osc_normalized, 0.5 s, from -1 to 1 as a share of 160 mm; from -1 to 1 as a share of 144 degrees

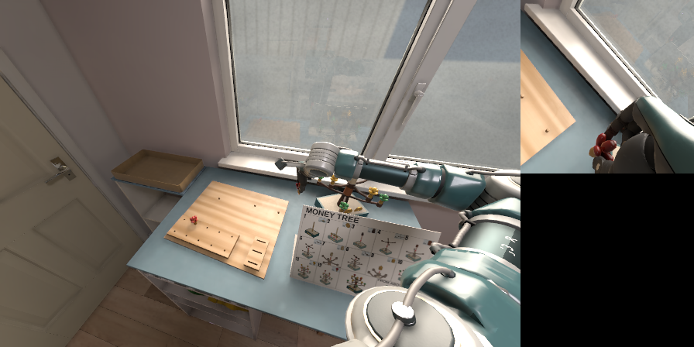R 451 -406 1171, -1 -3 -100, 86 -52 1, 11, tips 15 29 124, 15 65 125, 7 45 63, -10 43 56, -22 42 51. Base. Head -30 40. Camera 125 -49 1620, 66 -38 -64, -50 -87 0

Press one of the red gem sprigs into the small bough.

[-0.091, -0.688, 0.299, 0.000, 0.001, -0.121, 1.00, 0.000, 0.000, 0.000, 0.000, 0.000, 0.000, 0.000, 0.000, 0.000, 0.000, 0.000, 0.000, 0.000, 0.000, 0.000, 0.000, 0.000, 0.000, 0.000, 0.000]
